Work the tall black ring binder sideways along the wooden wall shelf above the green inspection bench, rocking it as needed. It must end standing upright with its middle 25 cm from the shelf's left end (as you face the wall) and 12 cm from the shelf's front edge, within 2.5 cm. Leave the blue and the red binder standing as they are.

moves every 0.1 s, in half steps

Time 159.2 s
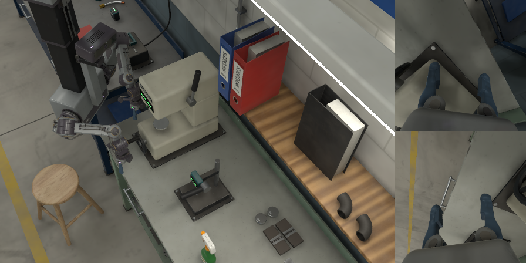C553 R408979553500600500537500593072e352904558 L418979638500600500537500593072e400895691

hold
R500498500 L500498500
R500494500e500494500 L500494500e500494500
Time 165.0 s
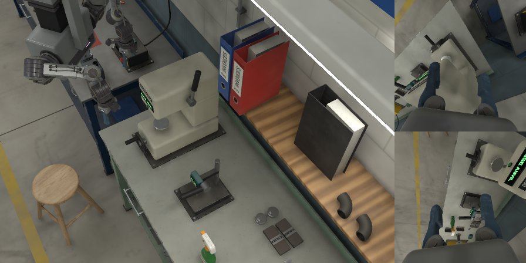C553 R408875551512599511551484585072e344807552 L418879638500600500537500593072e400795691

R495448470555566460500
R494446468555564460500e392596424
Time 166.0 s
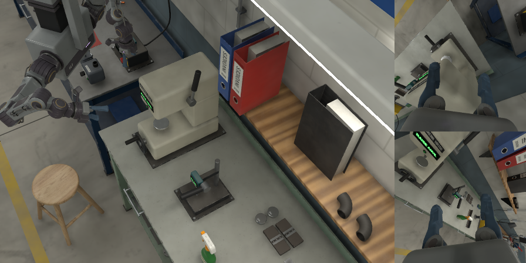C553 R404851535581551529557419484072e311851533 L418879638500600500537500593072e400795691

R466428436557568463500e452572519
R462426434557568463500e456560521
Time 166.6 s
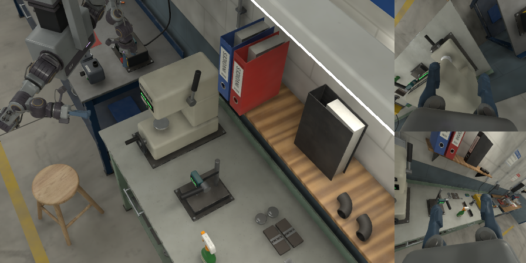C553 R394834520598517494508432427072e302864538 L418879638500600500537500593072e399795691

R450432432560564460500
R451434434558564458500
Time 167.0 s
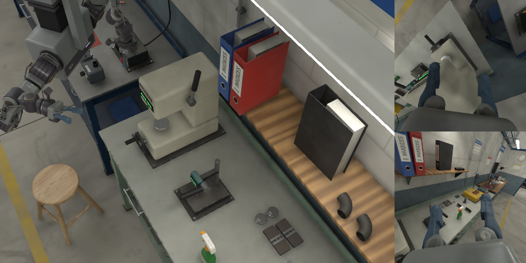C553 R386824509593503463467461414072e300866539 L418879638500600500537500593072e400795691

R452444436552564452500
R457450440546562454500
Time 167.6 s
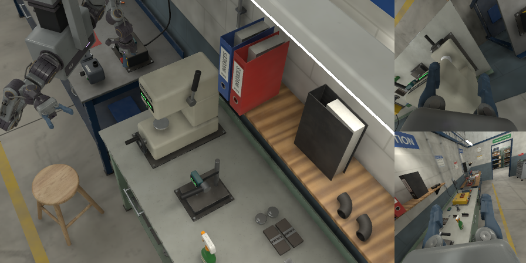C553 R378815498573495431431500427072e302861537 L418879638500600500537500593072e400795691

hold
hold
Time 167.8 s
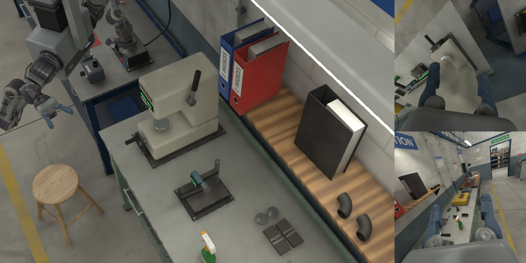C553 R378815498572494431431500428072e302861537 L418879638500600500537500593072e400795691

B501499502
B503494506
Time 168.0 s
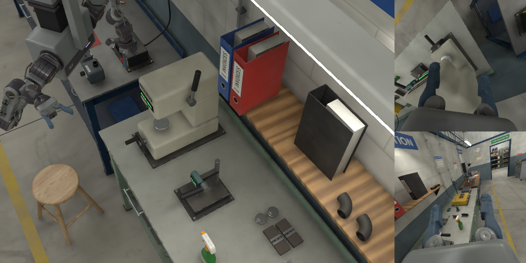C553 R379815498572495431431500428072e303861537 L418879638500600500537500593072e400795691

B505488513
B508481520
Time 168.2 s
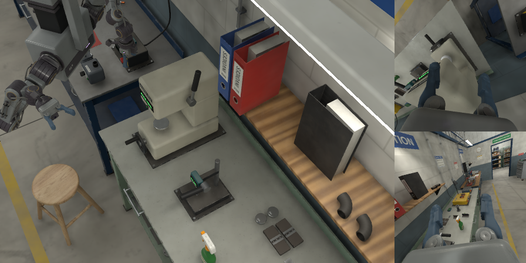C553 R381815497573495432432500427072e305861534 L419879637500600500535500594072e399795689

B512475527
B515469533
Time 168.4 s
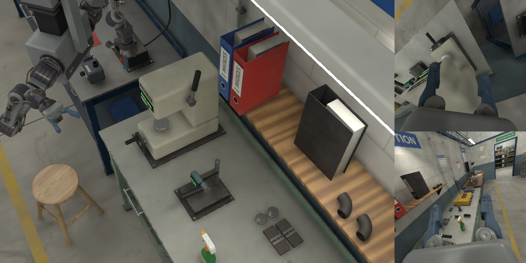C553 R387815493576495435435500424072e309861527 L419879635500600500532500595072e398795686

B518463540
B521458546
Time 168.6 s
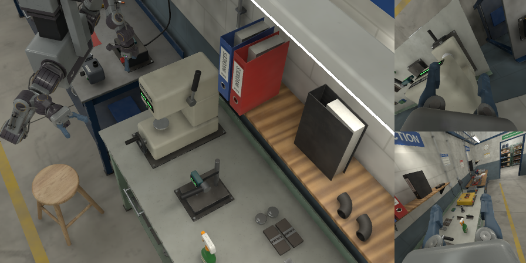C553 R397815487579495439439500421072e317861517 L421879631500600500526500597072e396795681

B524453551
B526449556
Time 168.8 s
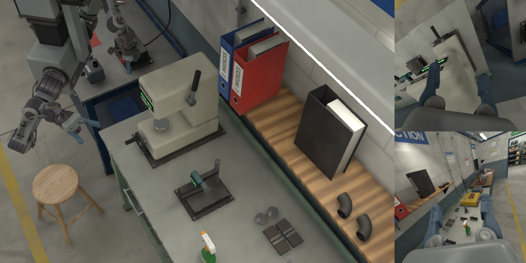C553 R410815481584495445445500416072e328861505 L423879626500600500519500598072e395795674

B528445560
B530441564
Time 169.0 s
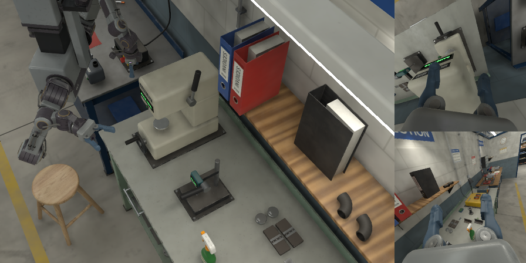C553 R425815475588495453453500412072e341861492 L426879620500600500510500599072e394795666

B532438568
B534437570
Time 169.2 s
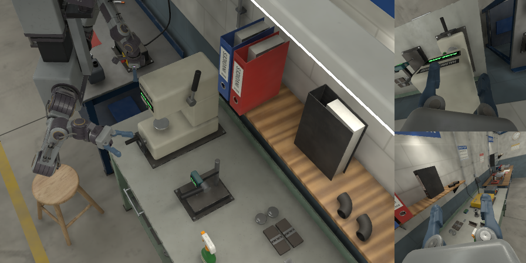C553 R443815469592495462461500408072e358861478 L430879614500600500501500600072e393795656

B535435572
B535434573
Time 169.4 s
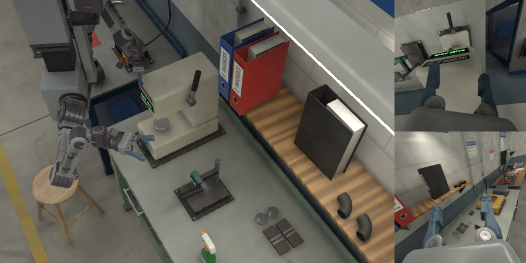C553 R463815466596495471471500404072e378861465 L435879608500600500490500600072e394795647

B535433574
B535434574
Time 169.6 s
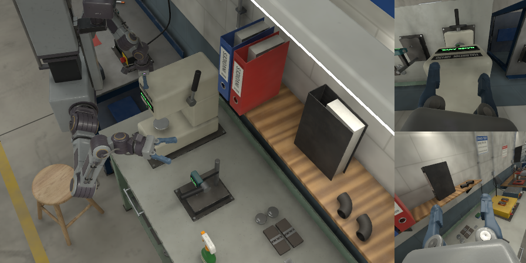C553 R484815464598495482482500402072e399861455 L440879603500600500480500598072e396795636

B535434573
B534436571
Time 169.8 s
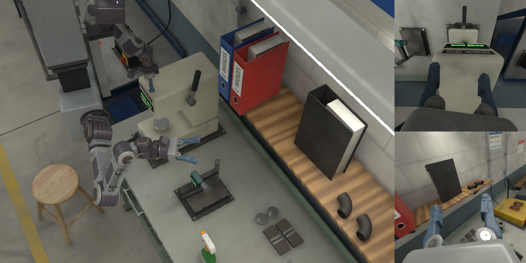C553 R505815465600495493493500400072e422861446 L447879598500600500469500595072e399795627

B533437569
B531440566
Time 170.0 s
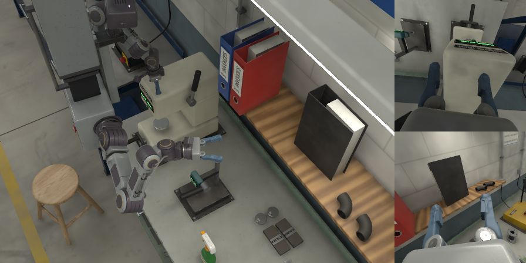C553 R524815468600495503503500400072e443861441 L453879594500600500460500591072e402795618

B529443563
B527447559
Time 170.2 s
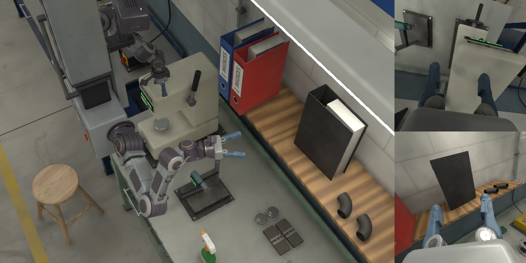C553 R542815472599495512512500401072e464861437 L459879591500600500451500587072e406795610

B525451554
B523455549
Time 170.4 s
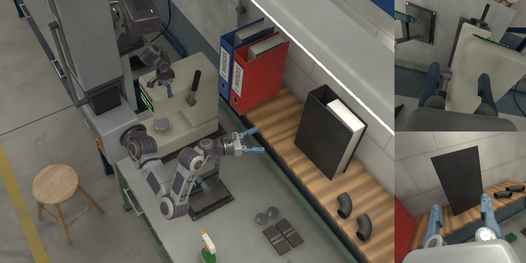C553 R557815477598495520520500402072e482861436 L464879589500600500444500583072e410795603

B520460543
B517466537
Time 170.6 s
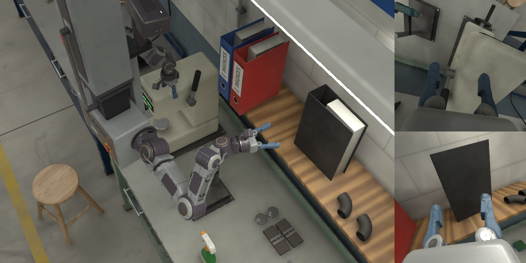C553 R569815482596495526526500404072e496861436 L469879588500600500439500579072e414795599

B513472531
B510478524
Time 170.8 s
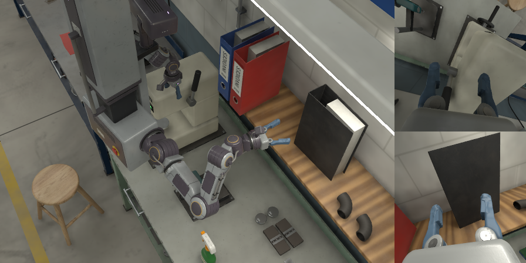C553 R577815486595494531531500405072e507861437 L472879587500600500435500576072e417795595

B507484517
B505490510
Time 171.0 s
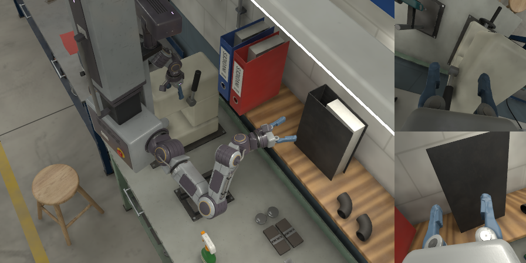C553 R581815488594495533534500406072e513861437 L474879586500600500433500574072e419795593

hold
hold
